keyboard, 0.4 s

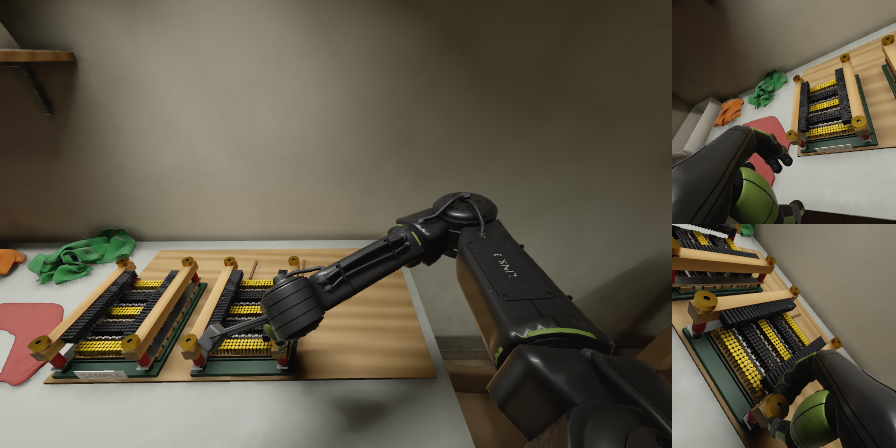R -112 463 306, 0 100 -1, -42 1 91, 20, tips 15 29 124, 24 65 125, 6 63 124, -10 43 56, -22 42 51. L -480 326 150, 0 100 1, 49 1 -87, 40, tips 15 -19 124, 24 -74 125, 6 -74 125, -10 -40 66, -21 -40 59. Base. Camera 586, 0 54 84, 100 0 0

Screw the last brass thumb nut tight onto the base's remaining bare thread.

R> a1 s1 e25 x15 L> a2 f1 x1
